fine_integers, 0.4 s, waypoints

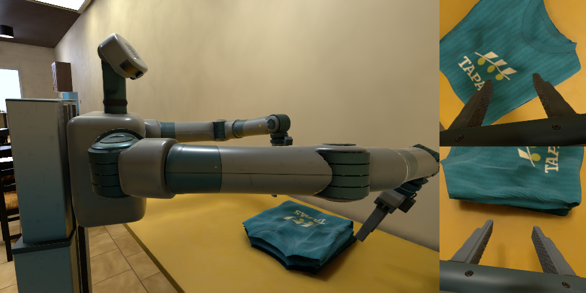R 759 -285 923, -14 35 -93, 93 37 0, 72. L 632 -39 968, 7 -18 -98, -99 7 -9, 73. Base. Camera 109 -759 1293, 33 93 -18, 94 -33 3
75888,-28513,92259,-15712,-23282,-3089,7189,63224,-3862,96760,20765,-22454,2837,7342,0,0,0

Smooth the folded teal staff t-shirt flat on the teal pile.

76311,-29722,91659,-15699,-23269,-3102,7189,63122,-10186,96760,17496,-25616,2402,6593,-12,-1,-1
